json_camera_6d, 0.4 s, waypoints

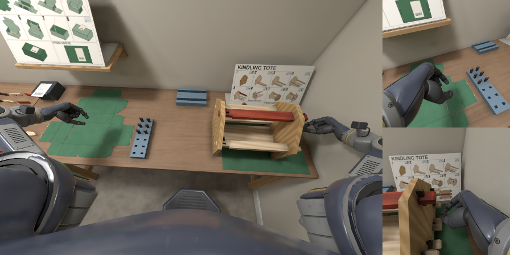R 520 4 632, -54 17 83, 42 -79 44, 0, tips 15 39 124, 16 57 125, 7 45 63, -10 43 56, -22 41 51. L -490 -36 634, 50 46 74, -6 87 -50, 9, tips 15 -30 125, 15 -63 126, 6 -44 75, -10 -40 66, -22 -39 60. Base. Head 4 60. Camera 1604, 0 -50 -87
{"right": {"position": [0.520, 0.004, 0.632], "rotation": [-0.729, -0.584, -0.357, 0.421, -0.794, 0.438], "gripper": 0.000, "thumb": [0.015, 0.039, 0.124], "index": [0.016, 0.057, 0.125], "middle": [0.007, 0.045, 0.063], "ring": [-0.010, 0.043, 0.056], "little": [-0.022, 0.041, 0.051]}, "left": {"position": [-0.490, -0.036, 0.634], "rotation": [0.865, -0.202, -0.459, -0.061, 0.866, -0.496], "gripper": 0.009, "thumb": [0.015, -0.030, 0.125], "index": [0.015, -0.063, 0.126], "middle": [0.006, -0.044, 0.075], "ring": [-0.010, -0.040, 0.066], "little": [-0.022, -0.039, 0.060]}, "base": [0.000, 0.000, 0.000], "head": [0.061, 1.048]}

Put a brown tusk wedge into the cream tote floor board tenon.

{"right": {"position": [0.497, 0.018, 0.682], "rotation": [-0.761, -0.427, -0.489, 0.283, -0.896, 0.342], "gripper": 0.000, "thumb": [0.017, 0.049, 0.121], "index": [0.018, 0.047, 0.121], "middle": [0.007, 0.045, 0.063], "ring": [-0.010, 0.043, 0.056], "little": [-0.021, 0.041, 0.052]}, "left": {"position": [-0.490, -0.036, 0.635], "rotation": [0.864, -0.203, -0.460, -0.061, 0.866, -0.496], "gripper": 0.009, "thumb": [0.015, -0.030, 0.125], "index": [0.015, -0.064, 0.126], "middle": [0.006, -0.043, 0.075], "ring": [-0.010, -0.040, 0.067], "little": [-0.021, -0.039, 0.060]}, "base": [0.000, 0.000, 0.000], "head": [0.058, 1.047]}
